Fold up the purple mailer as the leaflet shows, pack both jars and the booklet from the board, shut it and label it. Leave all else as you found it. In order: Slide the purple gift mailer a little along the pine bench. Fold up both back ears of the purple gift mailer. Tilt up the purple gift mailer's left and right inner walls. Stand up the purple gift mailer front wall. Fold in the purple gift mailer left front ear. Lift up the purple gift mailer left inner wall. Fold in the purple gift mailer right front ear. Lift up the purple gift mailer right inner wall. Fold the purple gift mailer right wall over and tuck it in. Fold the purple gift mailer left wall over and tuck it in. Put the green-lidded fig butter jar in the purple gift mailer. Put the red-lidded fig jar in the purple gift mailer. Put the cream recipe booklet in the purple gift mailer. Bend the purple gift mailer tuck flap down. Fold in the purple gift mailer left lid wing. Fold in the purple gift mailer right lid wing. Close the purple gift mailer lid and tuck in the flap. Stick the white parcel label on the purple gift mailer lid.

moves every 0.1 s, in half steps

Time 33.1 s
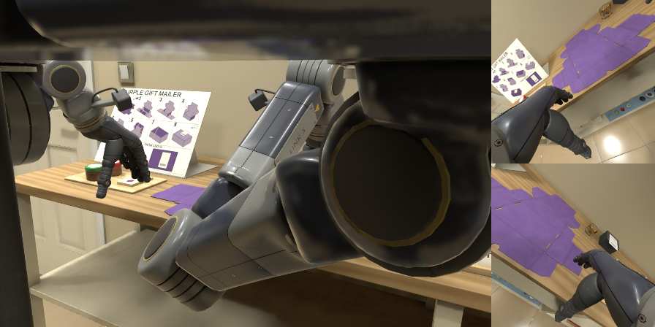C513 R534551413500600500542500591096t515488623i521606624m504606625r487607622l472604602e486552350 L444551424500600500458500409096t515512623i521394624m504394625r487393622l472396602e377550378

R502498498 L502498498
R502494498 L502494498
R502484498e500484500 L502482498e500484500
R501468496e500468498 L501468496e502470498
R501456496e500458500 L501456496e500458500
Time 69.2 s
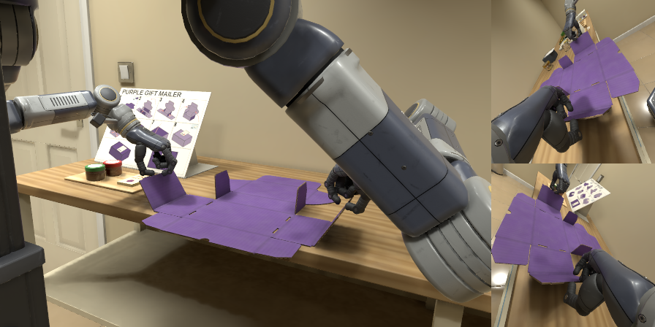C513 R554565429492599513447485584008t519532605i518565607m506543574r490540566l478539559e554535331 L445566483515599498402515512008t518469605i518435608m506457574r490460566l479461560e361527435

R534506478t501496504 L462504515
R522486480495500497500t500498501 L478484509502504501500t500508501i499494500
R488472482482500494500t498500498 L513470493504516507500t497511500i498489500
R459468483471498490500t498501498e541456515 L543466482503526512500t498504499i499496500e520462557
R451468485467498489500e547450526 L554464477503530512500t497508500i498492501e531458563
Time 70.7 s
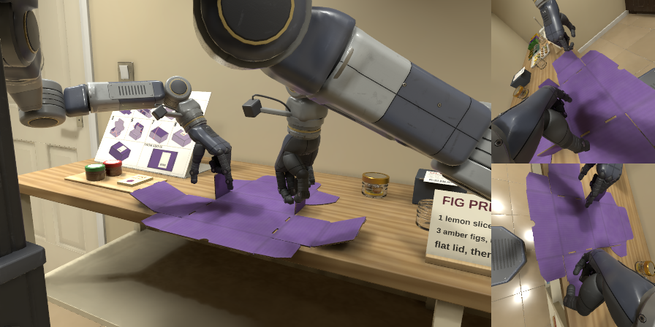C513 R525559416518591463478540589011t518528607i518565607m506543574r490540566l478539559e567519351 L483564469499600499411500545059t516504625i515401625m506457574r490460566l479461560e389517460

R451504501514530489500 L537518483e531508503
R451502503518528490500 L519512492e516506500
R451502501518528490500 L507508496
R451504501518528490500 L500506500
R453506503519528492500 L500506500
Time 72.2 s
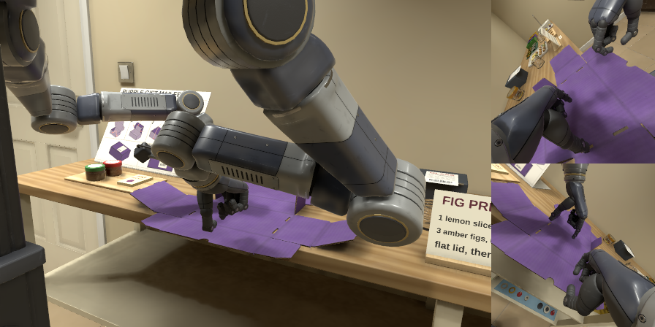C513 R490572420507599513544485589011t518528607i518565607m506543574r490540566l478539559e548539367 L490571468500600500411500545061t515505624i515401625m506457574r490460566l479461560e395520459

R498528499502502501500
hold
hold
hold
hold
R500506498 L500514498
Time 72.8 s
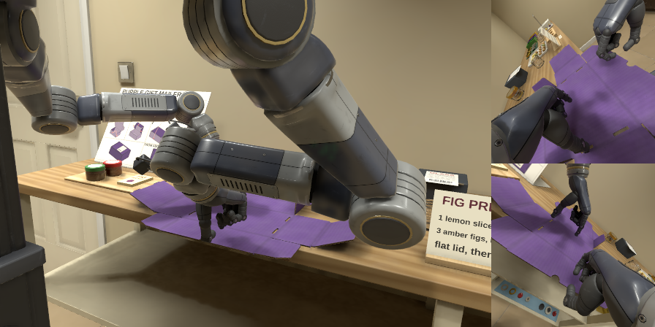C513 R489576420507599514545485588011t518528607i518565607m506543574r490540566l478539559e548539366 L490572468500600500411500545061t515505624i515401625m506457574r490460566l479461560e395521459

R500514498 L500528498
R500516500 L500530498
R500516500 L500524498
R500516498 L499522496
R500514500 L498528499e503506497
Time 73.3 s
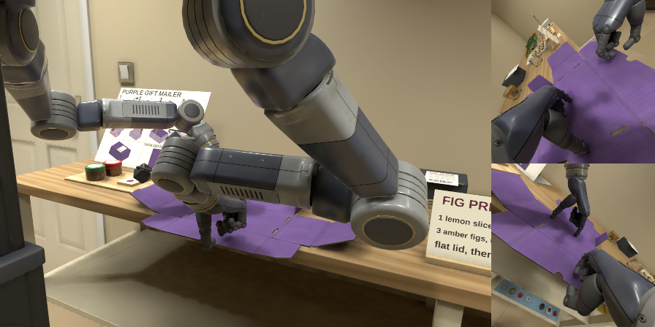C513 R489580420507599514545484588011t518528607i518565607m506543574r490540566l478539559e548539365 L490577468501600500411501545062t514506624i514402626m506457574r490460566l479461560e395523458

R503510505 L498530499e503506497
R507504513 Lt502497501i501498500e503508495
R508500517
R507498513
R506488509t500501499 Lt502496501i501497499
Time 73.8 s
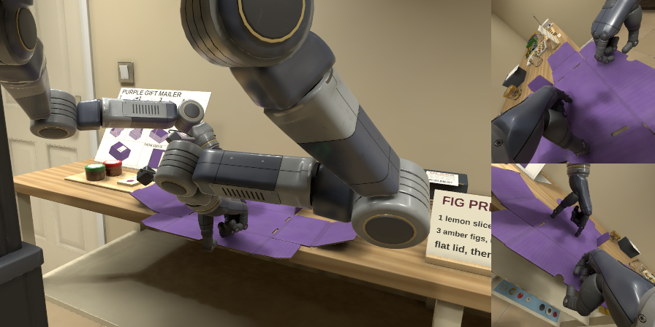C513 R490581422507599514544485588012t517527608i518565607m506543574r490540566l478539559e549538365 L490577468501600500411501545062t515507624i515403626m506457574r490460566l479461560e396523458

R506478509 Lt501495501i501501500r500500499l500500499
R507472511t500503498 Lt501491502i501506501m500500498r500500497l500500498
R509470512t500504497 Lt501488502i501509502m500500497l501500497
R510464518e503494512 Lt501489502i501508502m500500497r500500497
R514460523t500506496e504494516 Li501507501m500500497r500500497l501499497
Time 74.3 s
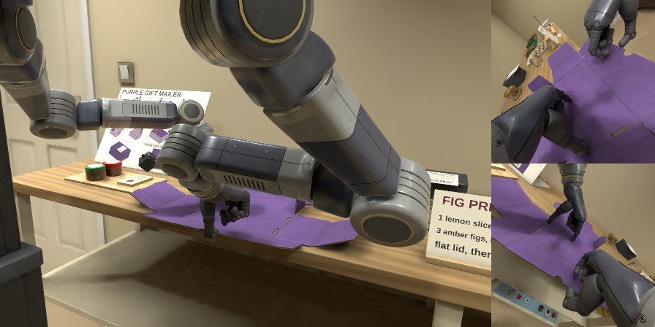C513 R491574424507599513544485588014t517525608i518565607m506543574r490540566l478539559e549538366 L490577468501600500411501545062t514507624i514403626m506457571r490460563l479461557e396523458

R518458533e503494514 Lt501488502i501509501m500500497r500500497
R520458541t501507496 Lt501486502i501511502m500500497r500500497l500500498
R523464546t501507496 Lt501487502i502510502m500500497r500500497l500500498
R524472548t501507497 Lt501488502i502509502m500500497l500499498
R528482549503500497500 Lm500500497r500499497l500499498
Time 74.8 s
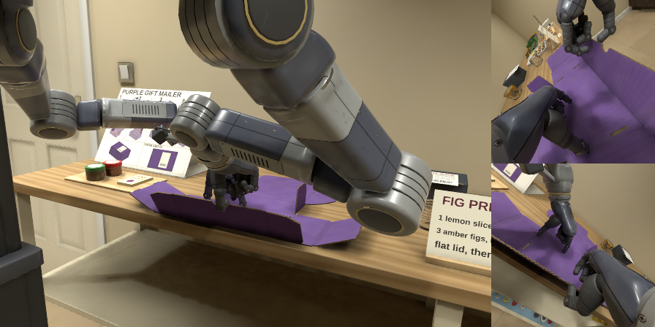C513 R496564433507599514545485588010t517529605i518565607m506543574r490540566l478539559e550536370 L490577468501600500410501545062t514507624i513403626m506457566r490460559l479460553e396523458

R530490548505500497500t501505498 Lm500500497l500499498
R531506544507500496500t501504499e514486499 Lt501487502m500499498
R532520540509500496500t500502500e515488492 Li502510502r500499499l500499499
R534524539509502496500t500501502e512492489 Lm500499499
R532526540507502496500t500499502e510494489 Lt501487502r499498499
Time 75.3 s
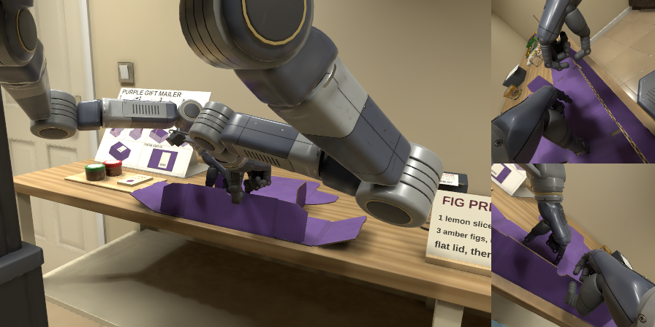C513 R503566444510597520544477587006t518533603i518565607m506543574r490540566l478539559e553533369 L490577468501600500410501545062t514506624i514403626m506456563r490458556l478458551e396523458

R529532536507500496500t499498503e506496490 Lt501486502i502511502
R524536531507500496500t499497503 Lt501485502i502512502
R515524519t499497503
R508512508t499497503
Rt499496504 Li502512502
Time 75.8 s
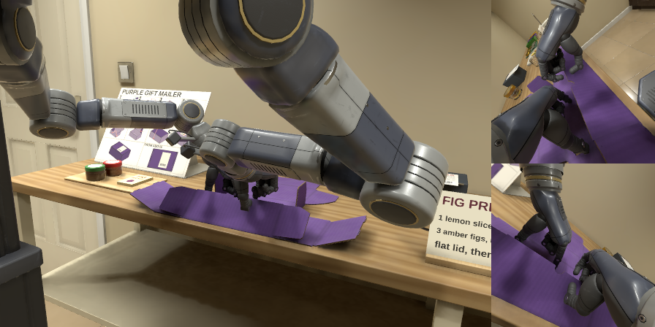C513 R507570450513596525543472586008t518531604i518565607m506543574r490540566l478539559e553533368 L490577468501600500410501544062t514506624i513403626m506455563r490457556l478458551e396523458

hold
R507508503498500500500t499496504
R499490488493500504500t499496505
R492470473487500505500
R480464459491500504500t499497503e501498506
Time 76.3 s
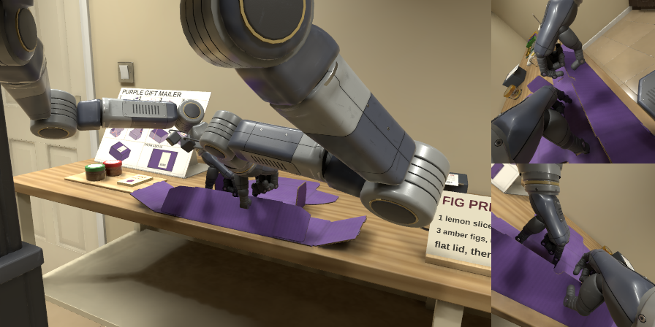C513 R507567447510597520544478587012t517527609i518565607m506543574r490540566l478539559e554533368 L490577468501600500410501545062t515506624i514403626m506455563r490457556l478458551e396523458

R474472451497500503500t500501499e499502502
R477486456493500504500t501506496i500498499r500500499
R483494469485500508500t501508496i500497499m500500498r500500498l501500498
R483502481476500512500t501507497i501496499m500500497r500500497
R487506489472500513500m500500497r500500497l500500497
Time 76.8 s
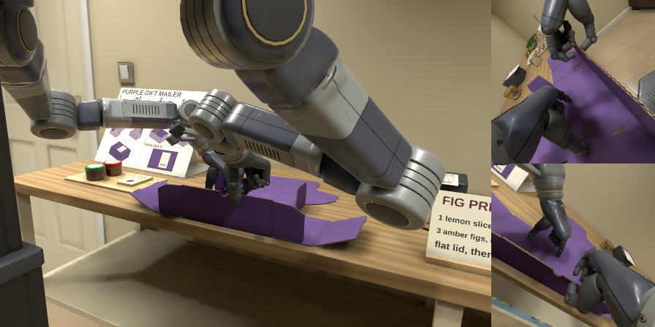C513 R501564437504600509545490589005t518533606i518562606m506543572r490540564l479539558e552534369 L490577468501600500411501545062t515506624i514403626m506455563r490457556l478458551e396523458

R495504495479500509500t500503499i500497499m500500497
Rt500503499i500497499r500501498l500501498
R500500500t500504499i500496499m500501498
Rt501505498i501496499m500501498r500501498l500501498
Rt501506498i501495499m500501498r499501498
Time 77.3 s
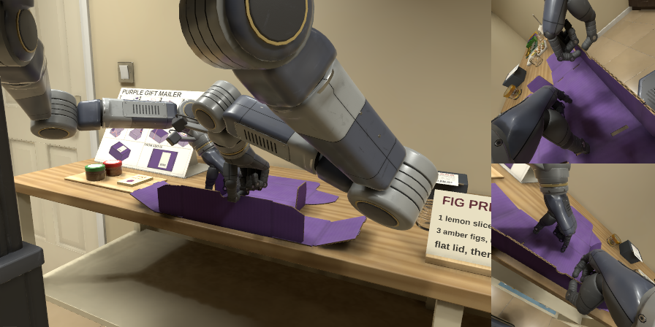C513 R500564436500600500545500589000t518537604i519557605m506544568r490541561l479540555e551535371 L490577468501600500411501545062t515506624i514403626m506455563r490457556l478458551e396523458

Rt501506498i501495499
Rt500506498i500495499m500500499r500500499
Rt501507497i501495498m500500499r500500499l501500499
Rt501508496i501493497
Rt501509495i501492496m500500499
R500510500t501510495r500501499
R502518500i502491495m500500499l500500499 L493524497
